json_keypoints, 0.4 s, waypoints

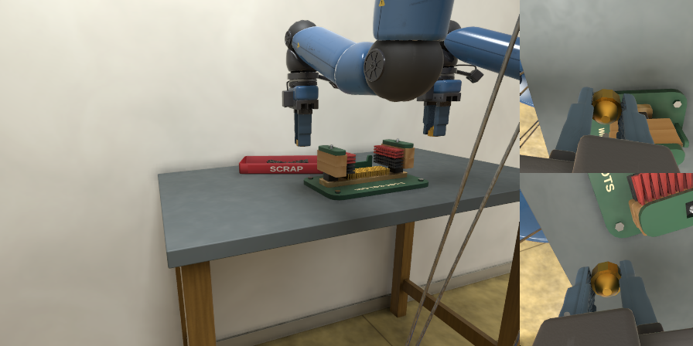R 372 -141 973, 0 0 -100, 99 -16 0, 27. L 424 208 970, 0 0 -100, 97 -25 0, 27. Base. Camera -252 552 1083, 92 -32 -25, -34 -94 -3
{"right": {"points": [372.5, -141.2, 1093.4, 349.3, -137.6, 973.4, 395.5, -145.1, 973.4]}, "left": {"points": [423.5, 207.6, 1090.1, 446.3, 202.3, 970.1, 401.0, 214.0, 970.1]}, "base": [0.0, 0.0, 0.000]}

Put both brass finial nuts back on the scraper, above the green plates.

{"right": {"points": [440.0, -124.3, 1100.5, 422.4, -126.2, 980.5, 456.9, -121.1, 980.4]}, "left": {"points": [457.8, 132.8, 1093.3, 475.0, 133.0, 973.2, 440.1, 132.7, 973.3]}, "base": [0.1, 0.1, 0.000]}
